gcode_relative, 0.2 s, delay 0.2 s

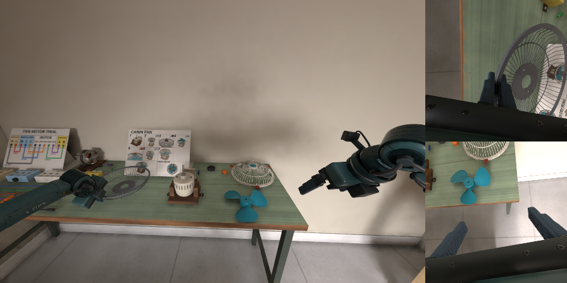R 488 -257 275, 54 12 -83, 22 -98 0, 110. L 569 557 81, 50 26 -83, 86 -10 49, 8. Base. Head 7 21. Camera 122 11 542, 93 11 -36, 12 -99 0

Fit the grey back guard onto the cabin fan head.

T2 G91 G1 X2.3 Y-25.6 Z33.5 A0.0 B0.0 C0.0 S0.2
